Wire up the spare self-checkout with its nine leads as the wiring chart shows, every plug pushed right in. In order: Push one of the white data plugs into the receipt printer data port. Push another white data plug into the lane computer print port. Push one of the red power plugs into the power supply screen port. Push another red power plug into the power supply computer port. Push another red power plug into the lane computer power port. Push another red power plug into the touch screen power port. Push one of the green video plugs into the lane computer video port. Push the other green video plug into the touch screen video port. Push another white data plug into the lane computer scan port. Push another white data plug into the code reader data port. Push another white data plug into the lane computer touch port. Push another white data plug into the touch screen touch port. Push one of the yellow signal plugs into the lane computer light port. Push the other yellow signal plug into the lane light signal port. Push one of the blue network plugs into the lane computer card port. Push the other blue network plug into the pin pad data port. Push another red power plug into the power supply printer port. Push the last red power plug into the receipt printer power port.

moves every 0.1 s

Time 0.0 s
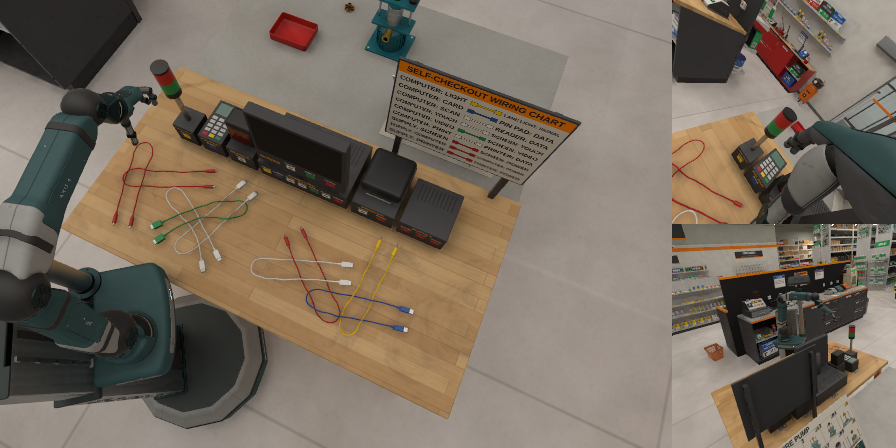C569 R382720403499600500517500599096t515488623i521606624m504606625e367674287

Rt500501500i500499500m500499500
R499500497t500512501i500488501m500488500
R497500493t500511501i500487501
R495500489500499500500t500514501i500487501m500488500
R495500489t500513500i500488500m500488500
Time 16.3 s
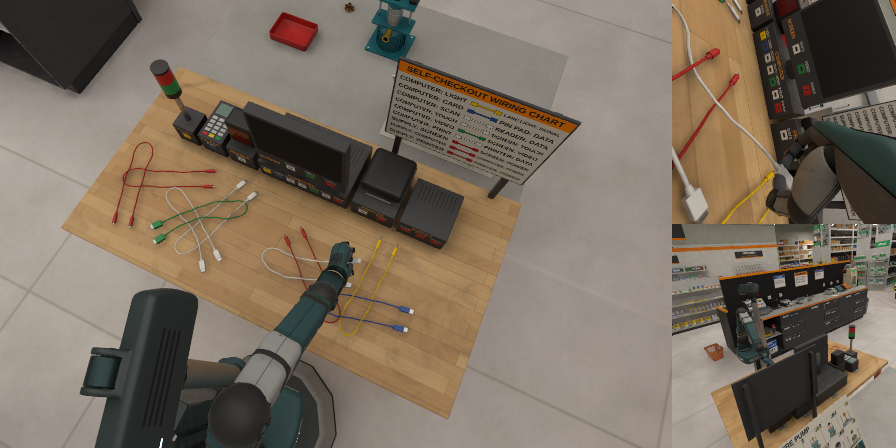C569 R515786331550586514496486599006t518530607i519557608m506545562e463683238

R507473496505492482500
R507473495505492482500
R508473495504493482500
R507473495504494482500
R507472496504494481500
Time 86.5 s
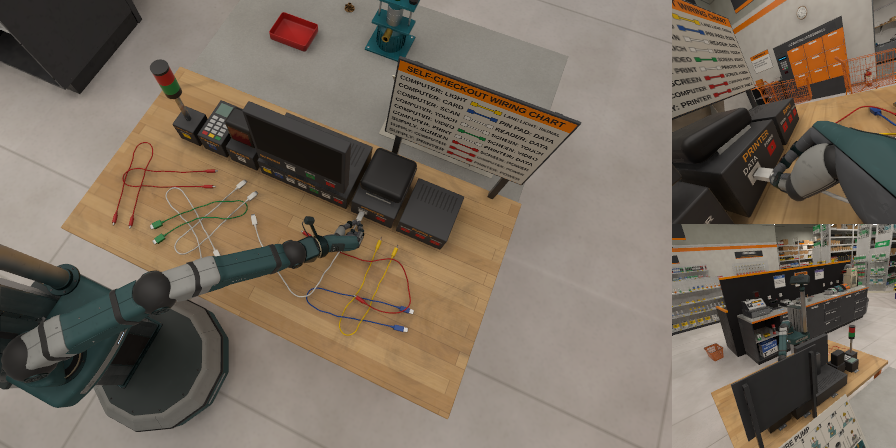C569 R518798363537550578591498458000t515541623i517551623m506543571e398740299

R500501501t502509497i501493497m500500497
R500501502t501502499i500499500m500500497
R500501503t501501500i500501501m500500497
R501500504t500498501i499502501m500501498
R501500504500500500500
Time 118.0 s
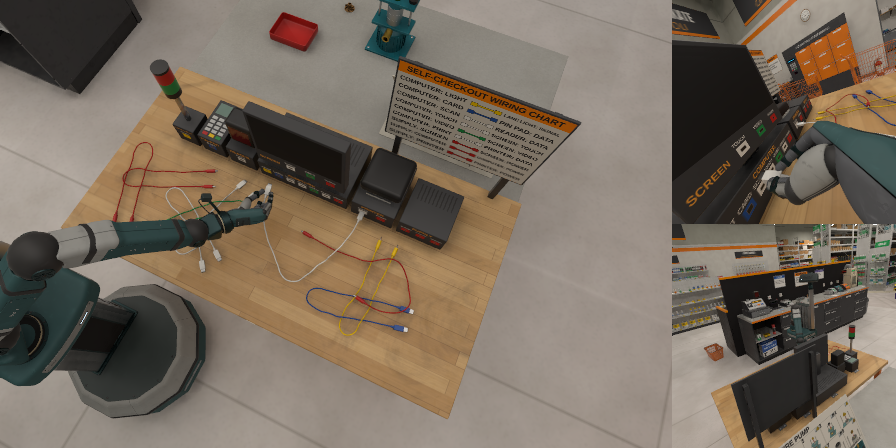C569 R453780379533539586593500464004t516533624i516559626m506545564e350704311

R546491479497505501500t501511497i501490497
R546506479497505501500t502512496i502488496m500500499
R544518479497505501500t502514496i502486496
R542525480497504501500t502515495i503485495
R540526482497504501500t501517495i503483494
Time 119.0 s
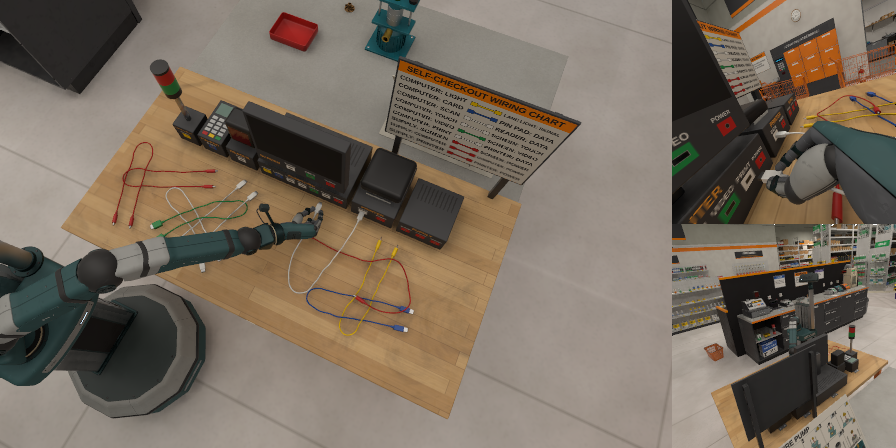C569 R488796372539547579590500456003t517534624i516559626m506545563e368733310

R508508514500499500500
R504504508t501514496i502485495
R501502503t501512496i502487495
R500500500500500499500t500508498i501492497
hold
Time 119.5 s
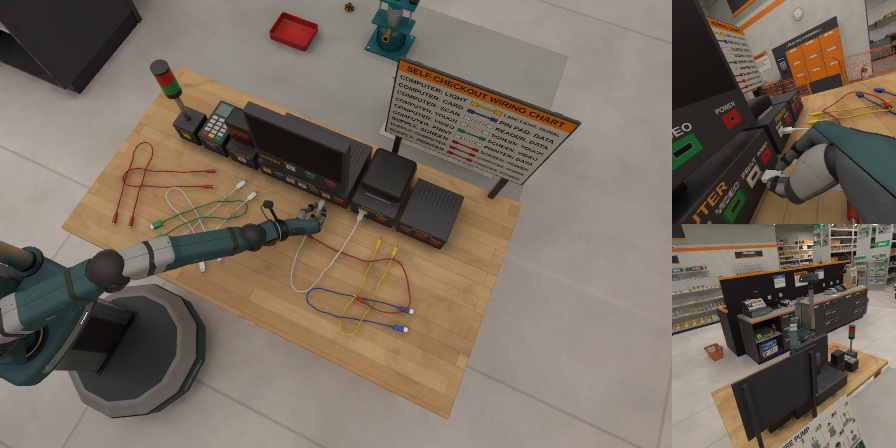C569 R489797375538547579590500457004t517533624i516559626m506545563e369739312

hold
Rm500500501
hold
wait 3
R500498502499499500500
R500497504498499500500
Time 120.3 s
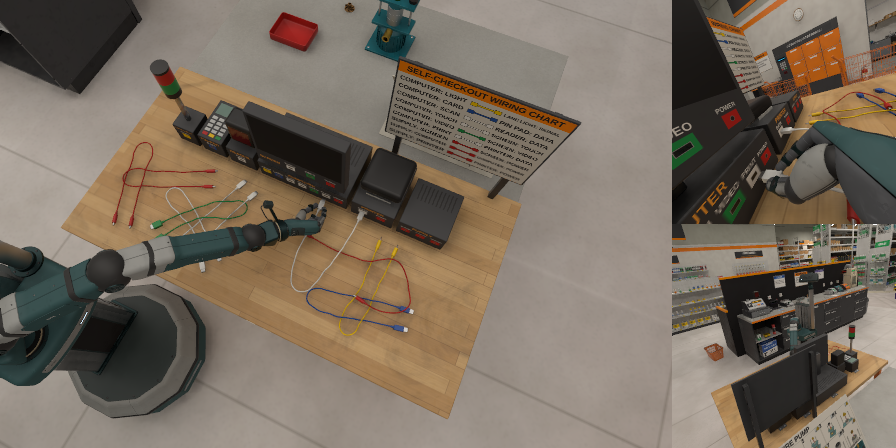C569 R490797375538547579590500457004t517533625i516559626m507545564e369739312

R501497505497499501500
R501498505497499501500
R501499504
R501500503
R501500501500500500500
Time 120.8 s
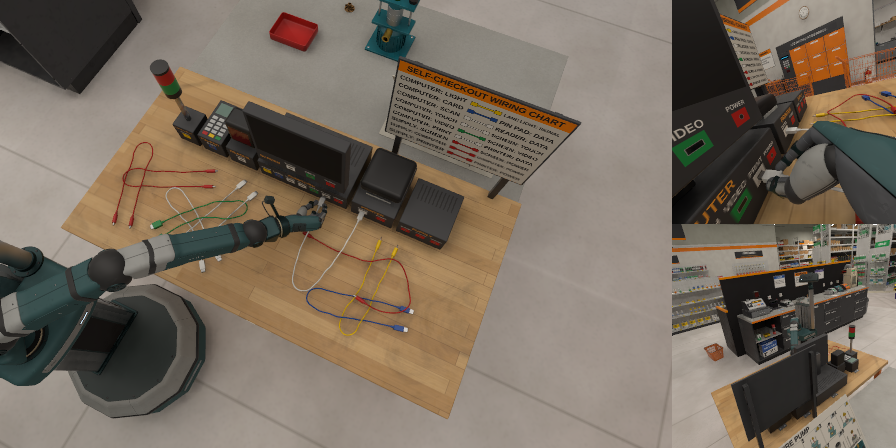C569 R490797378536551578591499459004t517533625i516559626m507545564e369741313

R502500501
R502501500
R501502500
R501502500
R501501501
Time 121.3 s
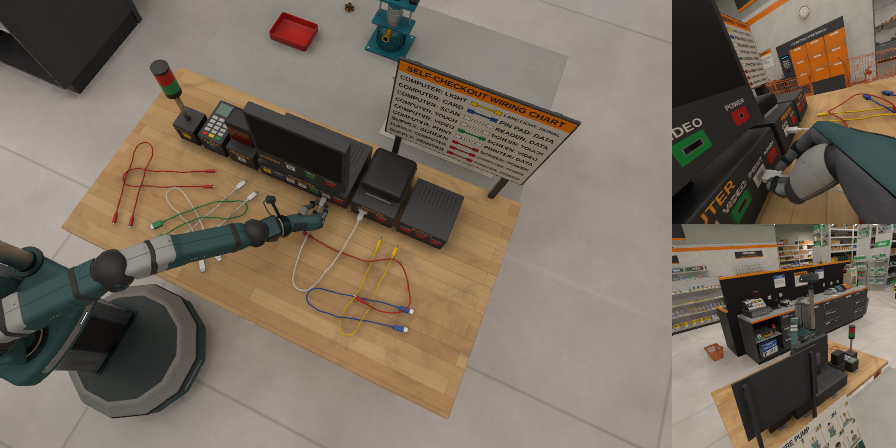C569 R491797378536551578591499459004t517533625i516559626m507545564e370743313

R502501501
R502501501
R501500500
Rt501510497i501491498
R500499500t501512496i501489497
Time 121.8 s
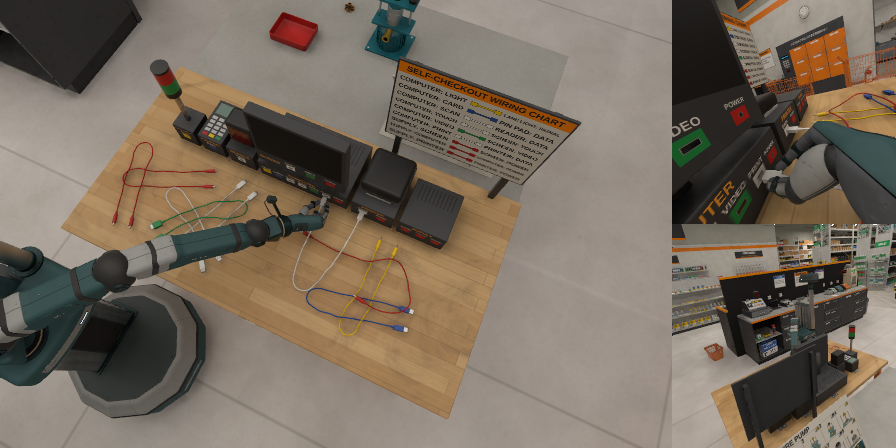C569 R491798378536551578591499459004t516533624i516560626m507545564e370744313

R499499501t501509498i501491498m500500499
hold
R499500502
Rt501510497i502488496
R501500502t501511496i502487495
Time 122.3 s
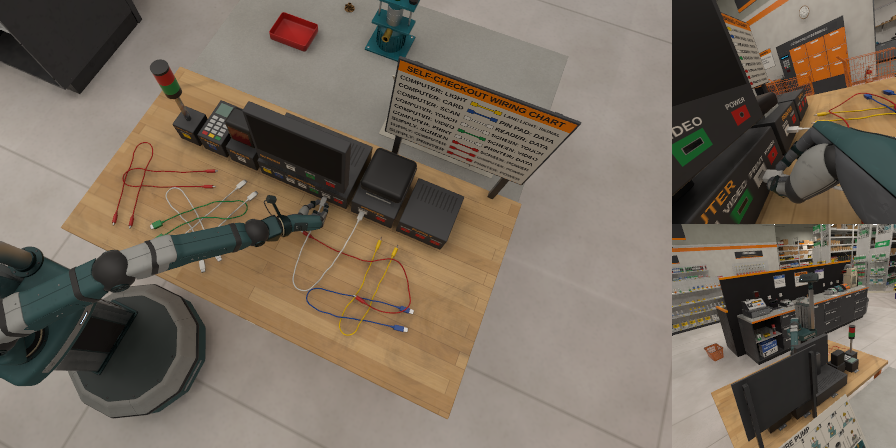C569 R491797378536550579591499459003t516534625i515560627m507545563e370744313

R501500502t501513496i502485495
R501501503t501515495i502484495
Rt502516494i503483494
R500501502t502517494i503482493
hold
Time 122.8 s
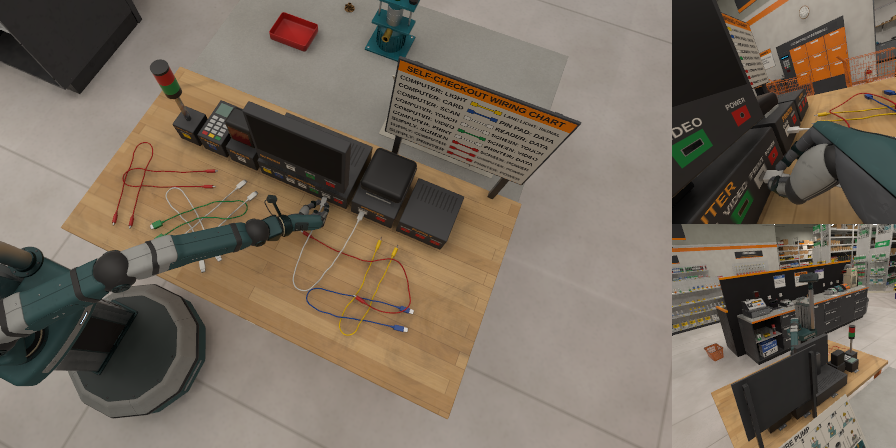C569 R491797379536550579591499459002t515535624i515560626m507545563e370745313

R499501503t502516495
hold
R500501502
hold
hold
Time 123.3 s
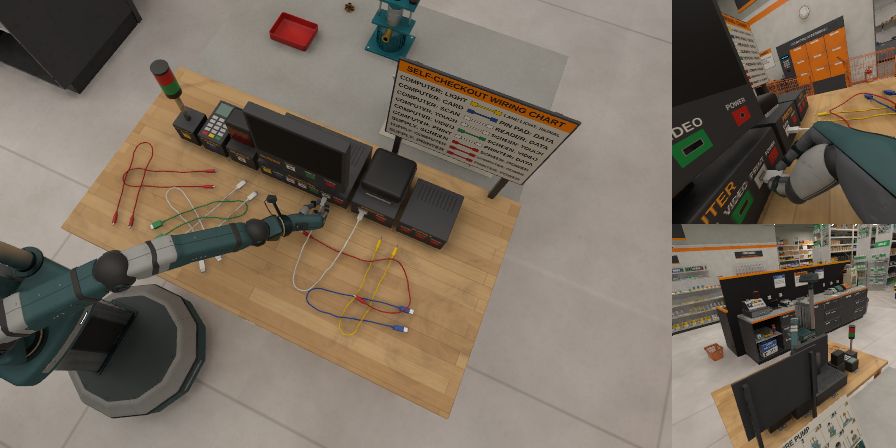C569 R491797379536550579591499459002t515535624i515560626m507545563e370745313

R500501503
hold
R500502504
R500502504500499500500
hold
hold
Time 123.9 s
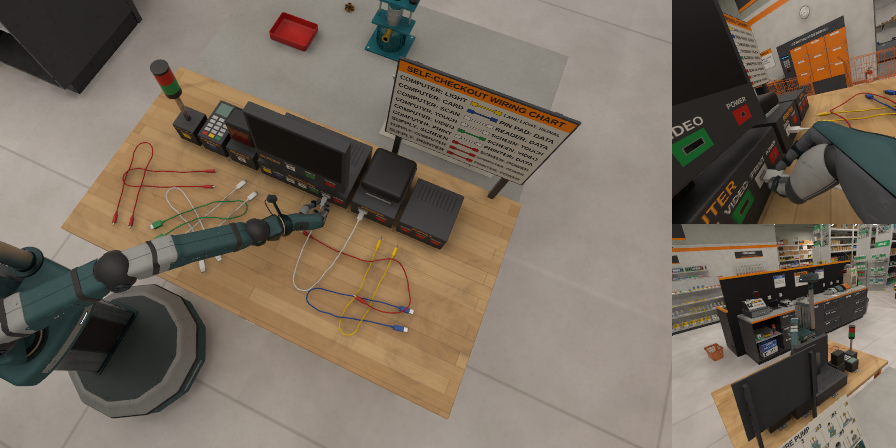C569 R491797379536550579591499459002t515535624i515560626m507545563e370745313

Rt504516495i503482494
hold
hold
R499501503
R498500503
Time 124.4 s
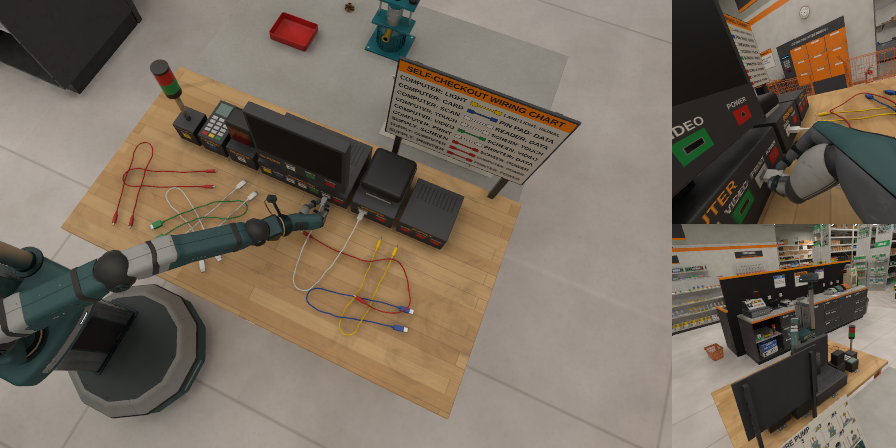C569 R491797379536550579591499459002t516535624i515560626m507545563e370745313

hold
hold
R500501503
R500501504
R500502504
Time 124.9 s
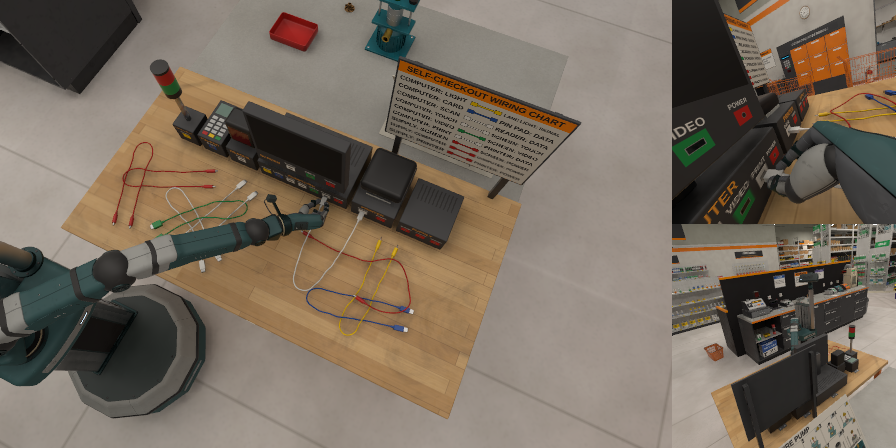C569 R491797379536550579591499459002t516535624i515560626m507545563e370745313

hold
R500502505
R500502505
R499502505
R499502506
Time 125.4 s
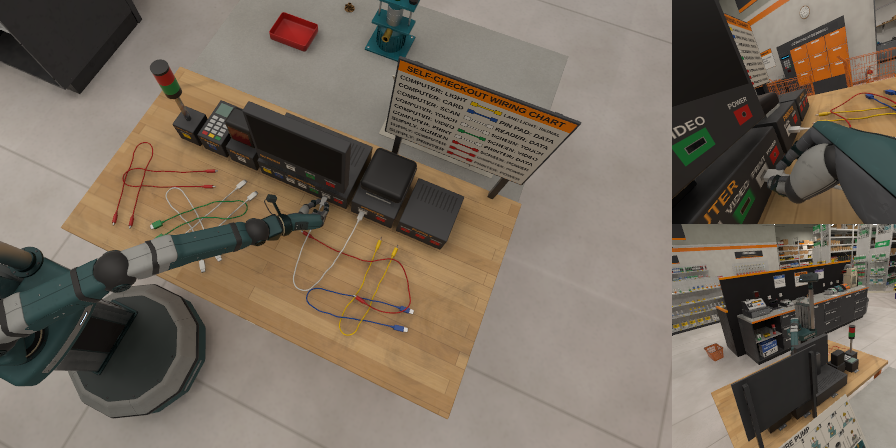C569 R491797379536550579591499459002t516535624i515560626m507545563e370745314

hold
R500502505
hold
hold
hold
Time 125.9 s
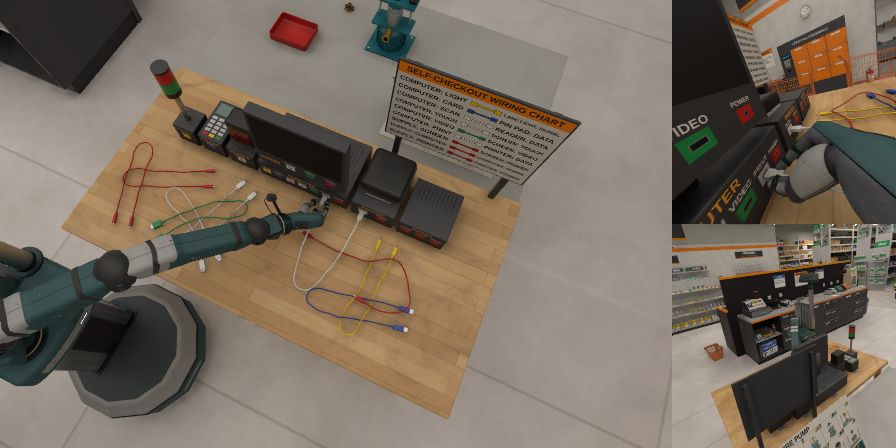C569 R491797380536550579591499459002t517535624i515560626m507545563e370746314

R500501503
hold
Rt501512496i503485495
R500500502t501509497i502488496
Rt500507498i501490497
Rt500506498i501491498m500500501
R499502502t500505498i501493498m500500502
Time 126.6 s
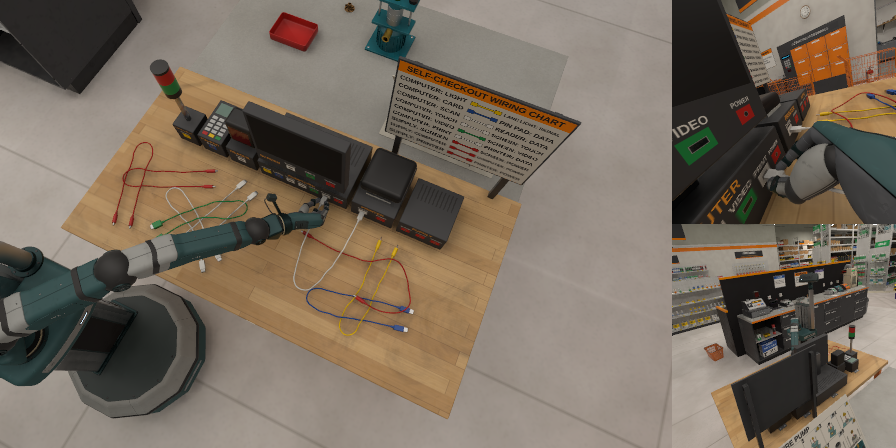C569 R491797380536550579591499459003t516534624i515560626m507545563e370745314

R500503502t500504499m500500503
R500504502i501493498m500499504
R500505502t500504499
Rt500504499i501495499m500500503
R499504502m500500502
